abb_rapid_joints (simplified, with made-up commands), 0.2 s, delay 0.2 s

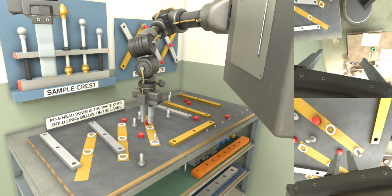R joints 89 53 -115 129 -70 -16 96, 369 -332 95, 0 0 -100, -92 39 0, 21. L joints 139 9 -130 108 -47 38 -142, 483 109 377, 0 0 -100, -54 84 0, 110. Torso joints 875. Camera 265 456 433, 13 -95 -30, -99 -14 1
T_ROB_R: MoveAbsJ [89.0,52.8,-114.9,128.8,-69.9,-16.1,96.4], v10, fine, tool0;
T_ROB_R: g_MoveTo 20.5;
T_ROB_L: MoveAbsJ [139.1,8.9,-129.8,107.6,-46.9,37.7,-141.6], v10, fine, tool0;
T_ROB_L: g_MoveTo 110.0;
Set_torso [875.0];

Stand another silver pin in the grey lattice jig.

T_ROB_R: MoveAbsJ [90.1,59.2,-113.2,113.8,-68.9,-9.4,81.0], v300, fine, tool0;
T_ROB_R: g_MoveTo 25.5;
